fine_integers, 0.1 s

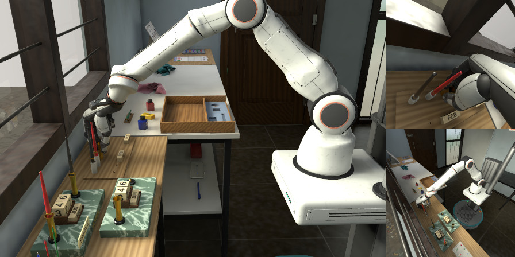R 761 -210 58, 0 0 -100, 76 -64 0, 6, tips 22 51 176, 34 79 178, 9 78 178, -14 57 93, -30 56 84. Base. Camera 458 903 592, -2 -92 -39, -100 2 -1
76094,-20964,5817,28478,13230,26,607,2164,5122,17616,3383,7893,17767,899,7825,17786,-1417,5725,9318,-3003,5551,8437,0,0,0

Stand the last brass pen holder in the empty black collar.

76101,-20955,5830,28476,13234,29,0,2264,6522,17216,3199,7355,17633,799,7125,17486,-1419,5725,8987,-2894,5549,8087,-1,0,0
